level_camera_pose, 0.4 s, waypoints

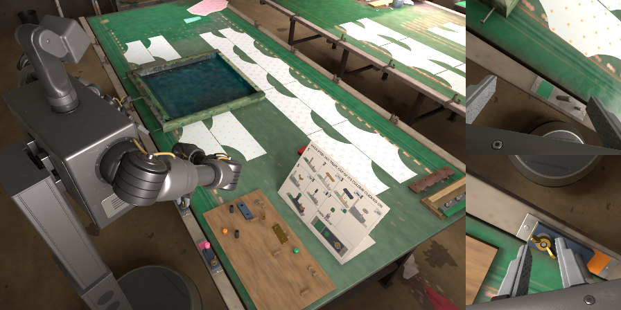R -221 1131 861, 0 100 0, -94 0 34, 30. L -462 1020 1230, 47 85 24, 71 -20 -67, 110. Base. Camera 1960, 0 70 71, 100 1 0
R445783465500600500406500534030 L384755557547585524571480433110 B500500500

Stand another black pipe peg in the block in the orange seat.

R457770458500600500406500534033
